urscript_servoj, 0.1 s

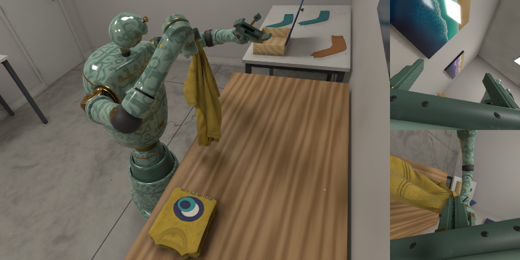R joints 116 29 -60 86 -69 96 -167, 402 -9 560, -24 81 -53, -44 40 80, 3. L joints 82 58 -57 104 22 15 98, 584 184 539, 52 -73 44, -80 -25 54, 110. Torso joints 306. Base. Camera 823 -807 947, -38 64 -66, 91 40 -13
servoj([2.0233, 0.5022, -1.0435, 1.4975, -1.2100, 1.6679, -2.9228]) # right
rq_move(249) # right
servoj([1.4298, 1.0194, -0.9917, 1.8076, 0.3879, 0.2596, 1.7141]) # left
rq_move(0) # left
set_torso([0.306])
set_base([0.000, 0.000, 0.0000])

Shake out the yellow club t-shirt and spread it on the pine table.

servoj([2.0251, 0.5020, -1.0420, 1.4966, -1.2092, 1.6685, -2.9225]) # right
rq_move(245) # right
servoj([1.5768, 0.9612, -1.1400, 1.7105, 0.1511, 0.5911, 1.6009]) # left
set_base([0.000, 0.000, 0.0003])
